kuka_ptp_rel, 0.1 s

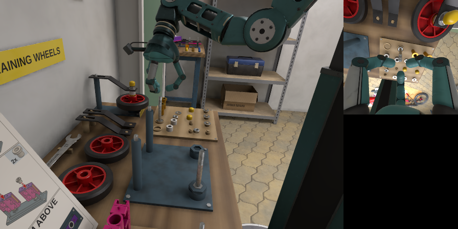R joints 64 23 83 42 -109 94, 327 -342 103, 0 0 -100, -81 -59 0, 27, tips 0 -22 136, 19 11 136, -19 11 137. Torso joints 815. Base. Camera 615 217 329, -46 -78 -43, -87 49 4

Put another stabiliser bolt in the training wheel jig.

PTP_REL {A1 0.00, A2 -0.28, A3 -1.91, A4 -0.49, A5 1.64, A6 -1.55}
